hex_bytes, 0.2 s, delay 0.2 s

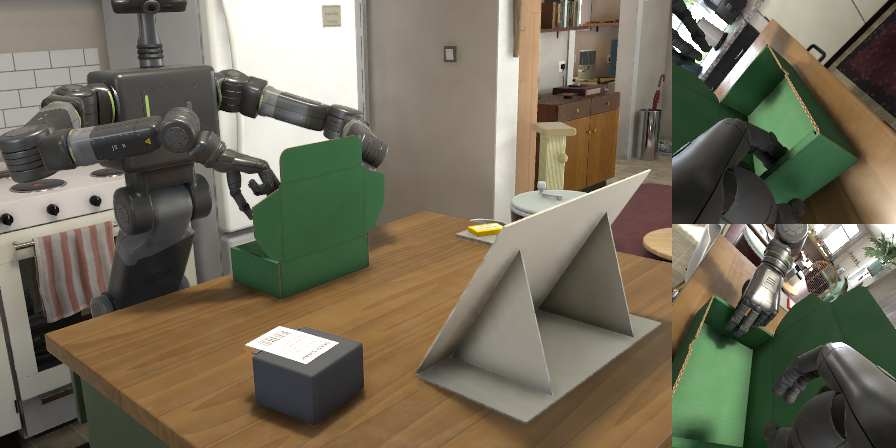R -166 355 1345, 25 96 -9, 88 -19 43, 26, tips 15 26 124, 24 67 125, 7 68 125, -10 40 66, -21 39 60. L -13 476 1504, 5 98 -17, 73 8 68, 26, tips 15 -26 124, 24 -67 125, 7 -68 125, -10 -39 68, -21 -39 59. Base. Camera 521, -1 28 96, 100 4 0

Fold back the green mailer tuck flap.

7D38A675978F76E9B2B9F800800800800800800800800800800800800800800800800800800800800800BA8800800800800800800800800800800800800800800800800800800
